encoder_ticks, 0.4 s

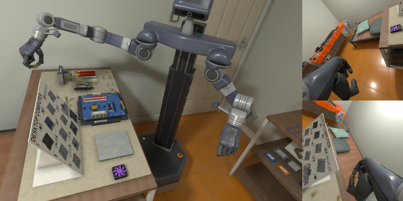R joints 74 98 -71 49 97 -75 -21, 523 -596 314, 0 0 -100, 100 -6 0, 4, tips 18 33 106, 18 59 108, 7 44 63, -10 42 56, -22 41 51. L joints 82 55 -62 116 54 -90 13, 433 349 182, 0 0 -100, -100 1 0, 10, tips 18 -29 107, 17 -64 108, 6 -44 74, -10 -40 66, -22 -39 59. Torso joints 545. Base. Camera 1072 225 797, -77 -27 -58, -42 90 14
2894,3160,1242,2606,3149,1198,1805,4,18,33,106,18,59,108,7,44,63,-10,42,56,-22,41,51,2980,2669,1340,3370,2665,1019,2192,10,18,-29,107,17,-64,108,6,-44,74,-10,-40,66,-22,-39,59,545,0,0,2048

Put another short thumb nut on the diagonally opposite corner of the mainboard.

2916,3170,1297,2685,3230,1110,1699,0,18,37,103,19,52,105,7,45,63,-10,42,56,-21,41,52,2980,2670,1341,3369,2666,1018,2193,10,18,-29,107,17,-64,108,6,-44,74,-10,-40,66,-21,-39,59,544,0,0,2048
